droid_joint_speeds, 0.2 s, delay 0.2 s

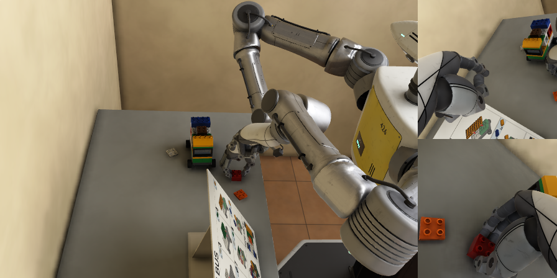R joints 88 52 -104 136 -142 78 -63, 451 -147 22, 0 0 -100, 100 -3 0, 25, tips 15 29 133, 25 71 135, 6 70 135, -11 43 68. L joints 109 70 -82 127 -91 59 -127, 456 79 296, 0 0 -100, -82 57 0, 0, tips 27 -85 102, 31 -119 131, 5 -44 70, -11 -41 63. Torso joints 615. Base. Camera 641 878 1076, -7 -75 -66, -100 4 6

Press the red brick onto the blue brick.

[0.08, 0.06, 0.04, 0.05, 0.11, 0.00, -0.03, 0.90, 0.000, 0.000, 0.000, 0.000, 0.000, 0.000, 0.000, 0.000, 0.000, 0.000, 0.005, -0.014, 0.00, 0.00, 0.00, 0.00, 0.00, 0.00, 0.00, 1.00, 0.000, 0.000, 0.000, 0.000, 0.000, 0.000, 0.000, 0.000, 0.000, 0.000, 0.000, 0.000, 0.000, 0.000, 0.000, 0.00]
